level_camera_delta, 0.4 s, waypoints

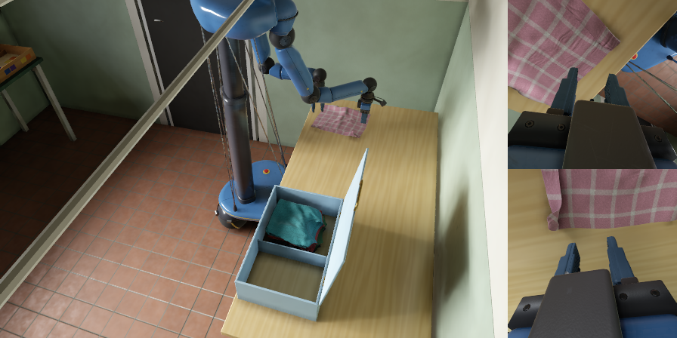R 523 1371 1751, 2 100 4, 34 -5 94, 41. L 278 1371 1858, 0 100 0, -100 0 -9, 41. Base. Camera 1469, -5 70 71, 100 7 0

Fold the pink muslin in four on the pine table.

R512500527498498501503 L507500517501452500504 B500500500
